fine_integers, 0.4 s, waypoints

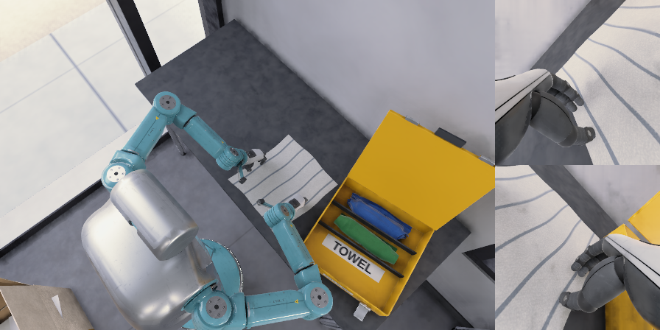R 511 -110 34, 0 0 -100, 100 3 0, 40, tips 15 19 124, 21 74 125, 4 74 125. L 512 125 34, 0 0 -100, -100 3 0, 40, tips 15 -19 124, 21 -74 125, 4 -74 125. Base. Camera 191 -317 1339, 21 33 -92, 78 -62 -4
51104,-10970,3415,21892,22482,41,3994,1528,1922,12397,2133,7408,12547,405,7422,12537,51225,12522,3430,-21808,22574,-7,3994,1456,-1934,12415,2132,-7419,12533,422,-7436,12528,0,0,0

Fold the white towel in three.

51033,-11156,1604,21951,22536,44,4012,1542,1898,12399,2129,7413,12545,409,7428,12533,51149,12583,1554,-21874,22631,-58,4015,1470,-1909,12417,2129,-7424,12531,425,-7442,12524,3,-20,0
